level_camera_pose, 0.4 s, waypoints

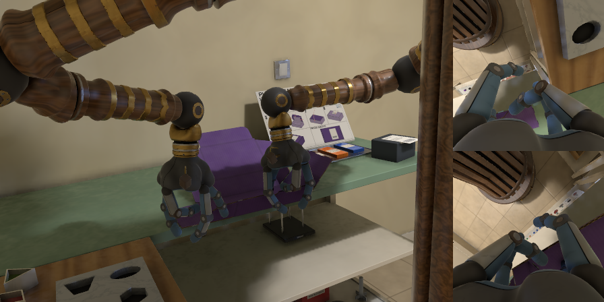R 144 419 964, 8 97 -21, -35 23 91, 87, tips 0 34 122, 27 0 179, 0 140 160, -27 0 179. L -130 396 807, -10 99 -12, -62 -16 -77, 85, tips 0 -35 122, 28 0 179, 0 -140 161, -28 0 179. Base. Camera 1299, -2 25 97, 100 9 0
R536605491508597479465523591087t500500500i500500500m500500500r500500500 L468599452490599488438484423085t500500500i500500500m500500500r500500500 B500500500

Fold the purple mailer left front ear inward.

R536607491509597476465526590086t500501503 L467599452490599488438484423085m500500501
